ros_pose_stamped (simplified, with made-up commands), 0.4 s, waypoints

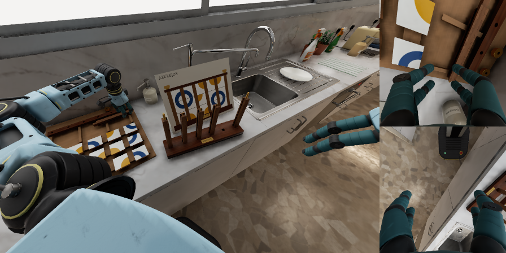R 383 -155 1242, 0 0 -100, 0 100 0, 112, tips 19 -66 131, 19 66 131, -19 66 131, -19 -66 131. L 376 610 1005, 2 17 -98, 13 98 18, 32, tips 18 24 131, 19 -24 131, -19 -24 131, -19 24 131. Base. Head 32 49. Camera 127 49 1467, 56 34 -76, 52 -85 0
right_pose: {position: {x: 0.3826, y: -0.1547, z: 1.2421}, orientation: {x: 0.001, y: -1.000, z: 0.002, w: 0.002}}
right_gripper: {position: 0.1117}
right_thumb: {thumb_x: 0.0186, thumb_y: -0.0659, thumb_z: 0.1312}
right_index: {index_x: 0.0186, index_y: 0.0657, index_z: 0.1312}
right_middle: {middle_x: -0.0186, middle_y: 0.0657, middle_z: 0.1312}
right_ring: {ring_x: -0.0186, ring_y: -0.0657, ring_z: 0.1312}
left_pose: {position: {x: 0.3763, y: 0.6105, z: 1.0048}, orientation: {x: 0.066, y: 0.994, z: 0.088, w: 0.006}}
left_gripper: {position: 0.0319}
left_thumb: {thumb_x: 0.0184, thumb_y: 0.0244, thumb_z: 0.1309}
left_index: {index_x: 0.0186, index_y: -0.0236, index_z: 0.1312}
left_middle: {middle_x: -0.0186, middle_y: -0.0240, middle_z: 0.1313}
left_ring: {ring_x: -0.0186, ring_y: 0.0244, ring_z: 0.1307}
base: {forward: 0.0000, left: 0.0000, turn_left: 0.000}
head: {pan: 0.550, tilt: 0.849}

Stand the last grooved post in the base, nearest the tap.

right_pose: {position: {x: 0.3792, y: -0.1581, z: 1.2428}, orientation: {x: 0.000, y: -1.000, z: 0.000, w: 0.000}}
left_pose: {position: {x: 0.3732, y: 0.6075, z: 1.0075}, orientation: {x: 0.065, y: 0.994, z: 0.089, w: 0.007}}
left_gripper: {position: 0.0318}
left_thumb: {thumb_x: 0.0184, thumb_y: 0.0242, thumb_z: 0.1304}
left_index: {index_x: 0.0186, index_y: -0.0240, index_z: 0.1306}
left_middle: {middle_x: -0.0186, middle_y: -0.0239, middle_z: 0.1313}
left_ring: {ring_x: -0.0186, ring_y: 0.0242, ring_z: 0.1311}
base: {forward: -0.0012, left: -0.0011, turn_left: 0.000}
